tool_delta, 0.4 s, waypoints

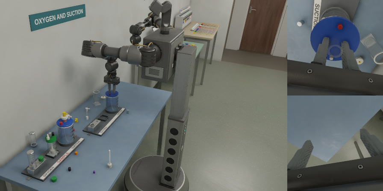R -36 769 2100, 0 100 0, -50 0 87, 98. L -193 873 1737, 0 100 0, -94 0 34, 26. Base. Camera 1052, 3 46 89, 100 -6 0

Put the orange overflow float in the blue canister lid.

R500500500500500500500 L501499497500500500511 B500500500
